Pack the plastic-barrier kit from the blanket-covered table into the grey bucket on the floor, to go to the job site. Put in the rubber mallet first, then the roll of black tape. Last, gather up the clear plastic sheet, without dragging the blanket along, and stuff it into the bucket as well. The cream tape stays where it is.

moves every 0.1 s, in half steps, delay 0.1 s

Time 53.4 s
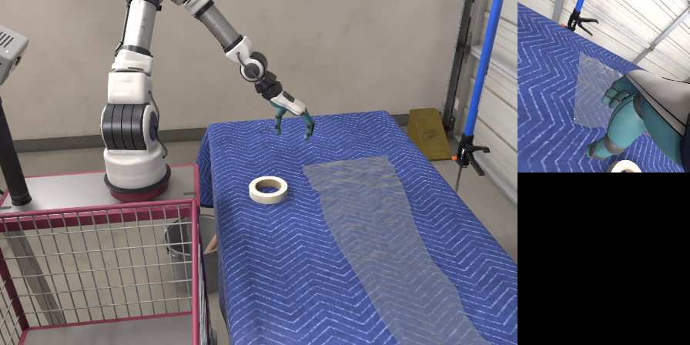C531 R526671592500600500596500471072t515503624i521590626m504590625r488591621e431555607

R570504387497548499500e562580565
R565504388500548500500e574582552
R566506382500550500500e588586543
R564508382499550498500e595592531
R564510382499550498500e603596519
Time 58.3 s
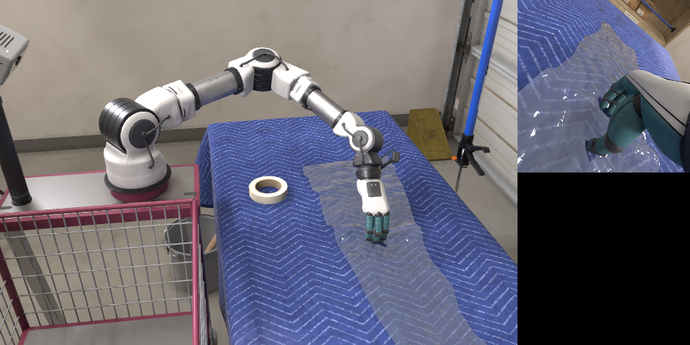C531 R570701512500600499507499400052t515509624i521577626m504575625r488569621e498623603

Ri500494500m500495500r500495500
Ri500494500m500495500r500495500
Ri500494500m500494500r500495500
Ri500493499r500495500
Ri500493499m500494499r500495500
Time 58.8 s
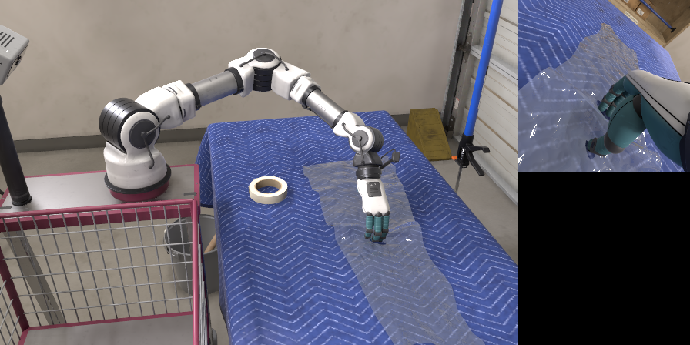C531 R570701512500600499507499400046t515509624i521571626m504569626r488561622e498623603

Ri500493499m500494499r500495500
Ri500495500m500495500r500495500
Ri500495500m499496500r500495500
Ri500494500m499495500r500495500
Ri500493499m500495499r500495500
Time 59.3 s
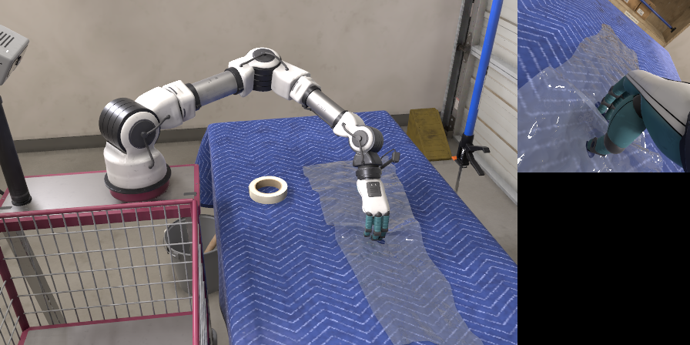C531 R570700512500600499507499400041t515509624i521567626m504563625r488554622e498623603

R498502501i500498499m500495500r500495500
Rm500495500r500495500
Rm500496500
R498500501m500495500
Ri500499500m500495500
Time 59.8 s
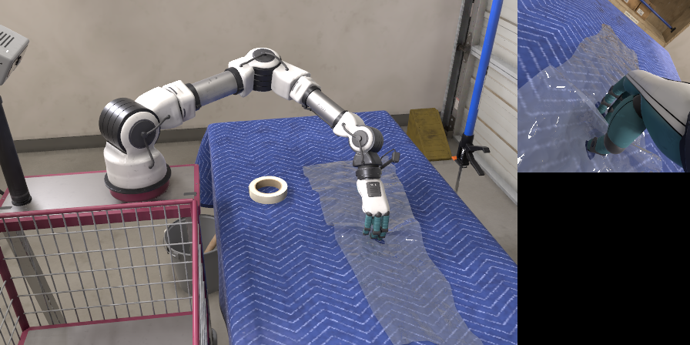C531 R570701512500600499507499400037t515509624i521567626m504556625r488547622e498623603

R500502500m500495500
Rm500494500
Rm500494500
R498502501t500513499i500496499m501498498r500506500
Rt501530495i499487496m501494496r500505500
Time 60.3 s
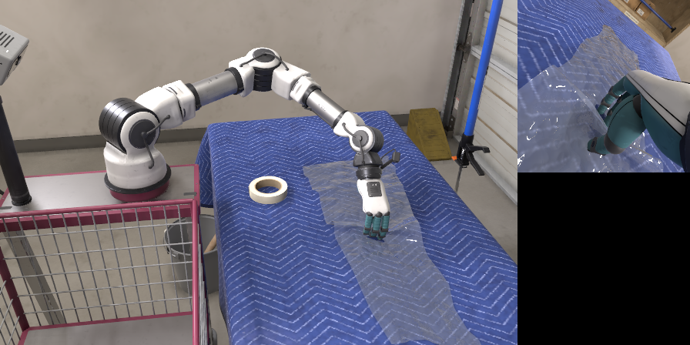C531 R570700512499600499507499400034t515509624i521566625m503551626r488547622e498623603

Rt503543488i499479492m501489493
R497500499t504541485i499477491m501488494r500499500
Rt504528488i499483493m501490496r500496500
R499498498t503525489i498484494r500495500
Rt503526488i498483493
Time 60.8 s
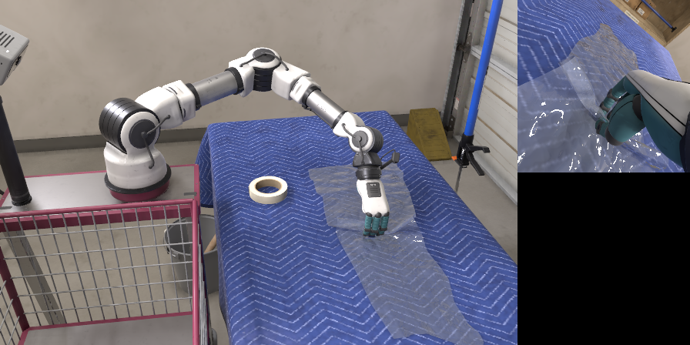C531 R570701512499600500507500400000t517538621i521552623m505545623r488548622e498623603

R499500498t503527487i498481492m501490495
Rt502528486i495482492
Rt503529485i495481491
Ri497480490
Rt503530484i497479489
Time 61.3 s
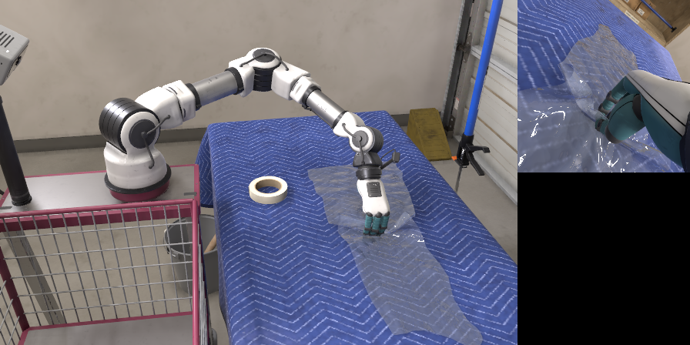C531 R570701512500600500507500400000t517539621i521551624m504544624r488547622e498623603

Ri498478489
hold
hold
R498488497
R498472497i498478488
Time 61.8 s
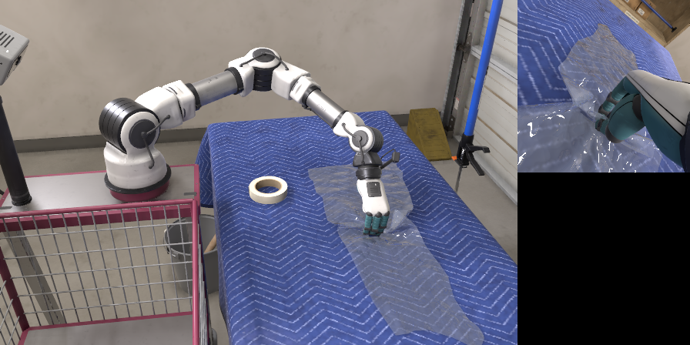C531 R570701512500600500507500400000t516539621i521550625m504543624r488547622e498623603

R498446497
R499426496
R499410496
R499406496e490456499
R498410497502500499500e490460499
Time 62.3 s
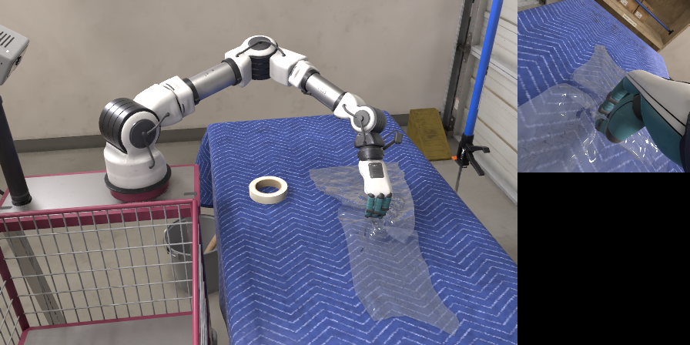C531 R570685512499600500507500400000t516539621i521550625m504543624r488547622e496614603

R499416496
R499436496
R501454497
R499476498
hold
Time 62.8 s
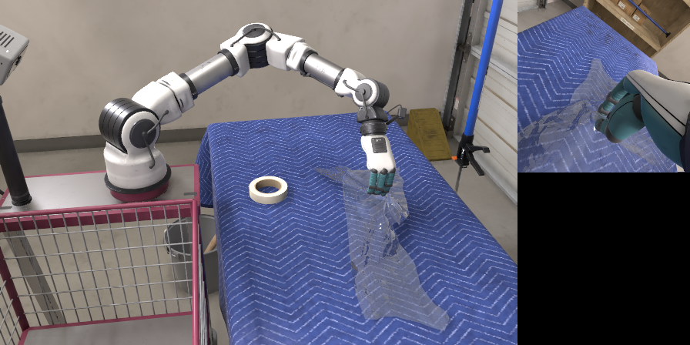C531 R570669512500600500507500400000t516539621i521550625m504543624r488547622e494605602

hold
R501496497
hold
hold
hold
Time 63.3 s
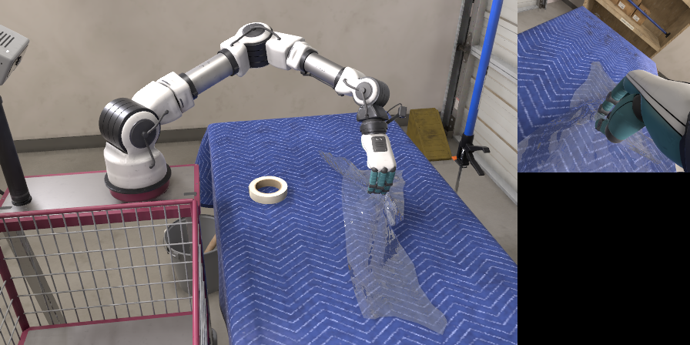C531 R570668512500600500507500400000t516539621i521550625m504543624r488547622e494604602

hold
hold
hold
hold
hold
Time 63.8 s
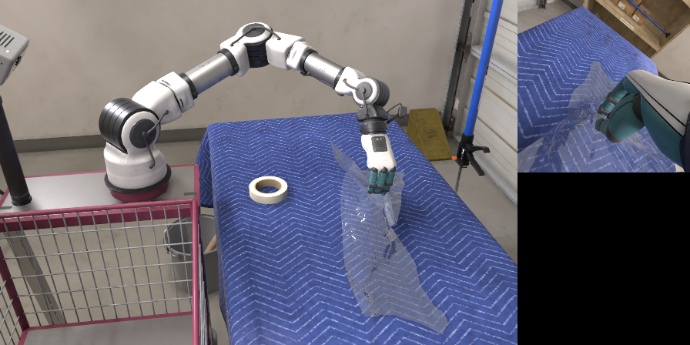C531 R570668512500600500507500400000t516540621i521550625m504543624r488547622e494604602

hold
hold
hold
hold
hold
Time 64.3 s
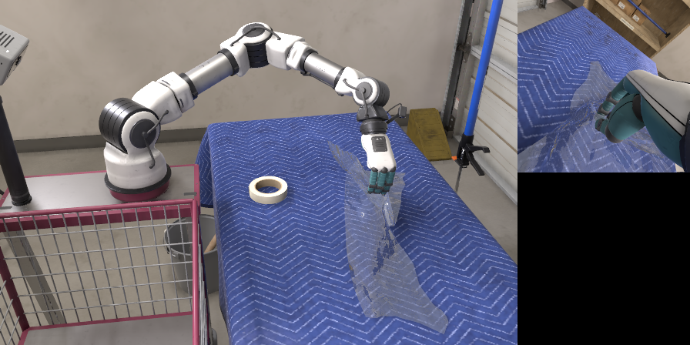C531 R570668512500600500507500400000t516540621i521550625m504544624r488547622e494604602

hold
hold
hold
hold
hold
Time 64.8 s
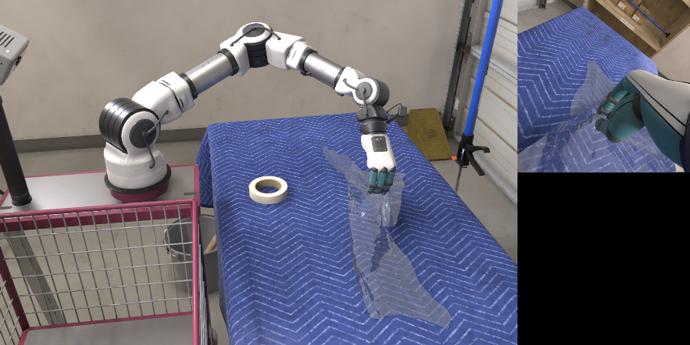C531 R570668512500600500507500400000t516540621i521551625m504544624r488547622e494604602

hold
hold
hold
hold
hold
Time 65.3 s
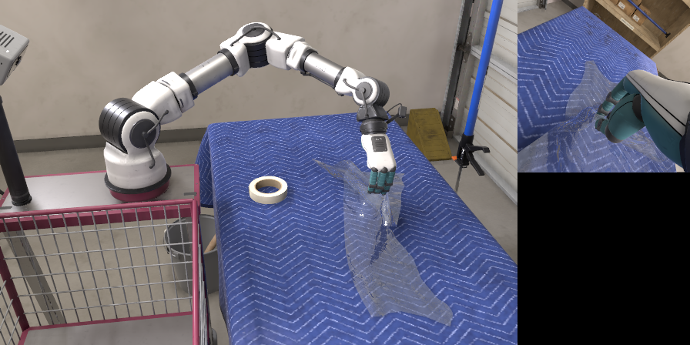C531 R570668512500600500507500400000t516540621i521551625m504544624r488547622e494604602

hold
hold
R499496498
hold
hold
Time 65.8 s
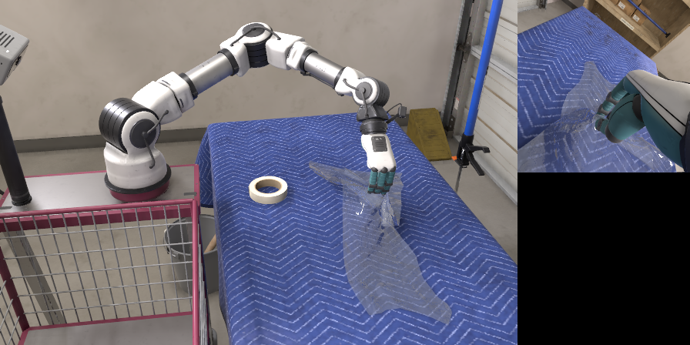C531 R570668512500600500507500400000t516540621i521551625m504544624r488547622e494604602

hold
hold
hold
hold
hold
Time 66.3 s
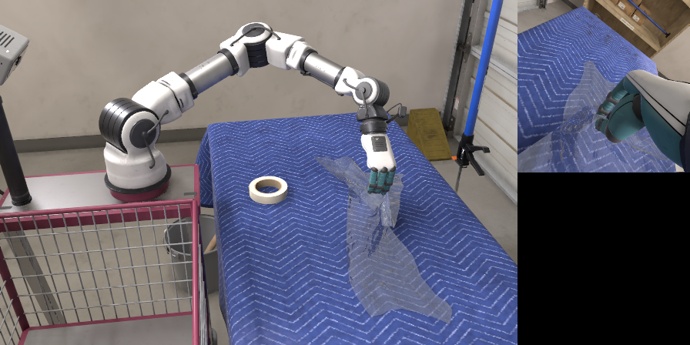C531 R570668512500600500507500400000t516540621i521551625m504544624r488547622e494604602

hold
hold
hold
hold
hold
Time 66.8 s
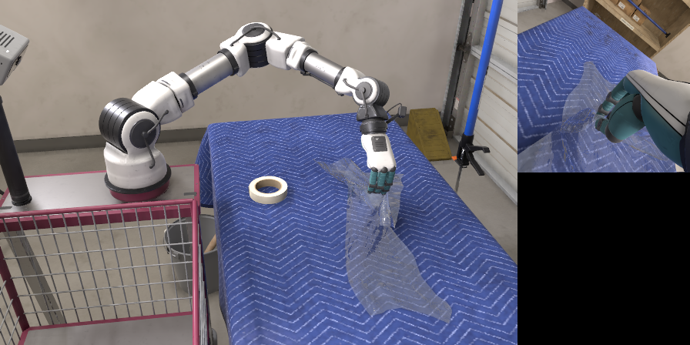C531 R570668512500600500507500400000t517540621i521551625m504544624r488547622e494604602

hold
hold
hold
hold
hold
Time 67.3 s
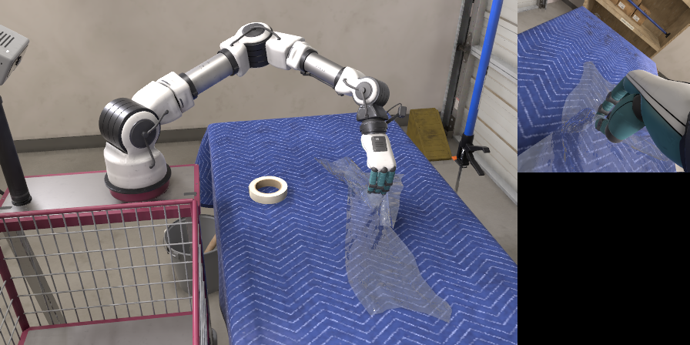C531 R570668512500600500507500400000t517540621i521551625m504544624r488547622e494604602

hold
hold
hold
hold
hold
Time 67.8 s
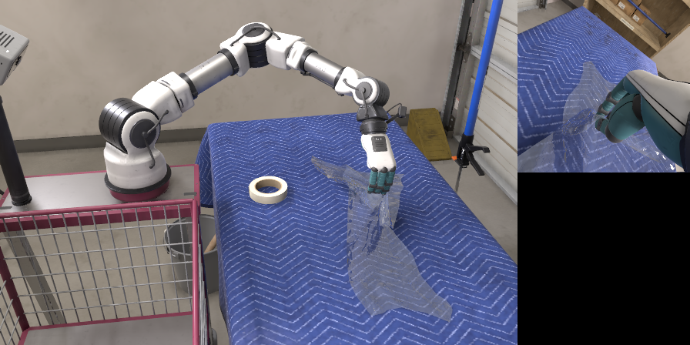C531 R570668512500600500507500400000t517540621i521551625m504544624r488547622e494604602

hold
hold
hold
hold
hold
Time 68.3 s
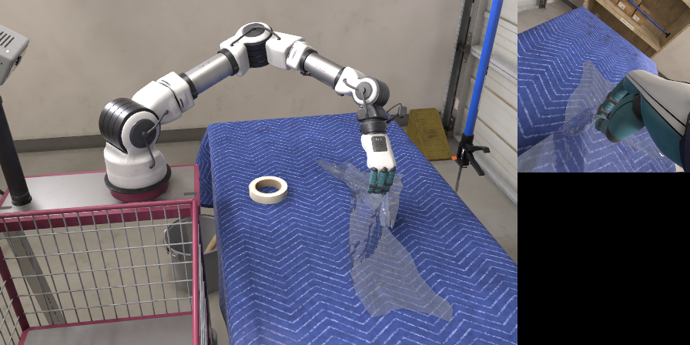C531 R570668512500600500507500400000t517540621i521551625m504544624r488547622e494604602

hold
hold
hold
hold
hold
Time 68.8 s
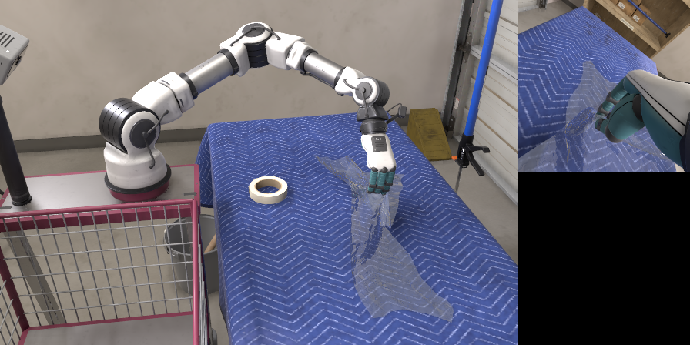C531 R570668512500600500507500400000t517540621i521551625m504544624r488547622e494604602

hold
R494482502500498500500
R489462505500496500500
R483434511499492498500
R476410518499488498500e462448515
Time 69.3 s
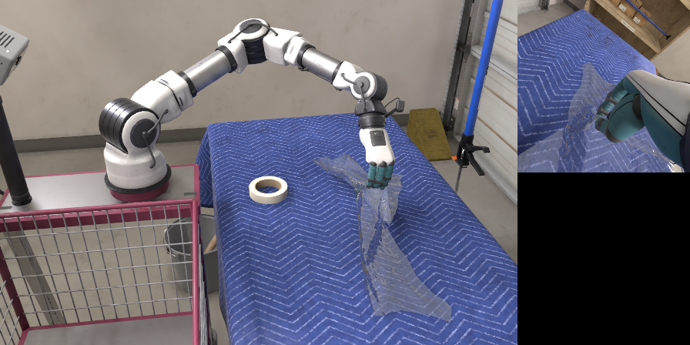C531 R568661514500600500510500401000t517540621i521551625m504544624r488547622e491599604

R467382526500484500500e447432518
R466368532500482500500e438422514
R469364540500480500500e434424512
R473366554500478500500e431430512
R481372570501478502500t503530484e433442511
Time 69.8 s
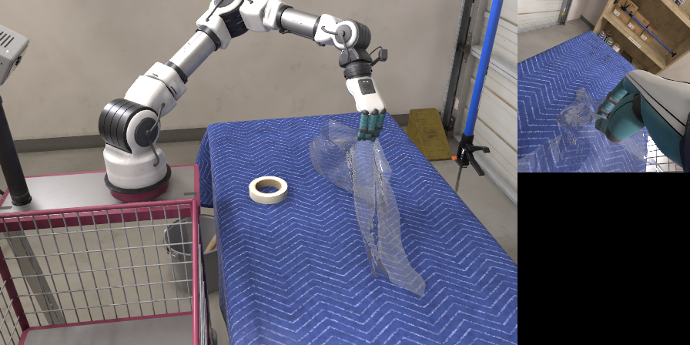C531 R560629524500600500527499404000t517540621i521551625m504543624r488547622e474580608

R489380586501476502500e437452510
R494392600500474500500
R489404610502474499500i497476488
R474416613503474501500
R457426609501474502500e419474519
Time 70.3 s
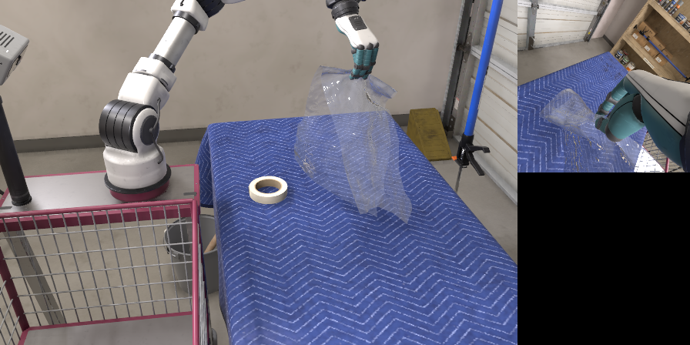C531 R558604548500600500546500411000t517541621i522552626m504543624r488547622e459570611

R435436612500472500500e399478525
R417450607500470500500i497476487e387480524
R401462601501472502500e374482520
R392470597501472502500e368488514
R385480587501474502500e365496509
